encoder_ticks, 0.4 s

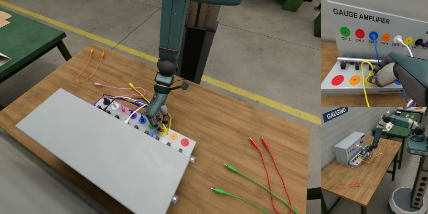R joints -1 69 96 -33 44, 675 43 894, 29 42 -86, 84 -54 1, 0, tips 16 37 124, 16 58 126, 7 44 66. Torso joints 829. Camera 929 135 1447, -51 -20 -83, -35 94 -1
2038,2836,3145,1674,2551,0,16,37,124,16,58,126,7,44,66,829

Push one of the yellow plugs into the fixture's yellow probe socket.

2035,2856,3127,1684,2547,0,20,72,107,23,24,108,7,44,63,828
